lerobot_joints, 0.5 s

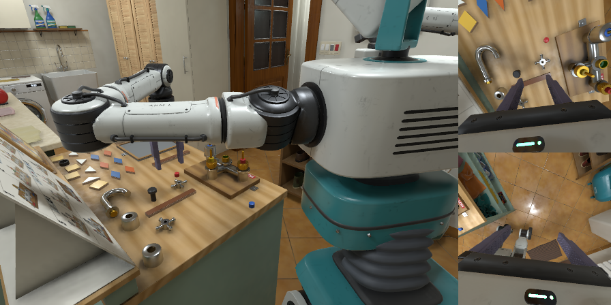R joints 128 50 -102 111 -61 97 -120, 384 -216 260, 0 0 -100, 0 -100 0, 128. L joints 110 88 -103 112 93 -95 48, 364 445 121, 1 0 -100, 39 -92 0, 62. Torso joints 367. Base. Camera -369 389 481, 89 -16 -42, -18 -98 -2
{"right_j1.pos": 128.0, "right_j2.pos": 49.9, "right_j3.pos": -102.5, "right_j4.pos": 111.1, "right_j5.pos": -61.4, "right_j6.pos": 97.3, "right_j7.pos": -119.7, "right_grip.pos": 100, "left_j1.pos": 109.8, "left_j2.pos": 87.6, "left_j3.pos": -103.3, "left_j4.pos": 112.1, "left_j5.pos": 92.9, "left_j6.pos": -95.4, "left_j7.pos": 47.6, "left_grip.pos": 48, "t1.pos": 367.5, "forward.pos": 0.0, "left.pos": 0.0, "turn_left.pos": 0.0}

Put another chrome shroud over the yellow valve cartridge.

{"right_j1.pos": 128.0, "right_j2.pos": 49.9, "right_j3.pos": -102.5, "right_j4.pos": 111.1, "right_j5.pos": -61.4, "right_j6.pos": 97.3, "right_j7.pos": -119.6, "right_grip.pos": 100, "left_j1.pos": 112.4, "left_j2.pos": 108.8, "left_j3.pos": -104.2, "left_j4.pos": 114.9, "left_j5.pos": 86.5, "left_j6.pos": -99.4, "left_j7.pos": 37.4, "left_grip.pos": 48, "t1.pos": 367.4, "forward.pos": 0.0, "left.pos": 0.1, "turn_left.pos": 0.0}
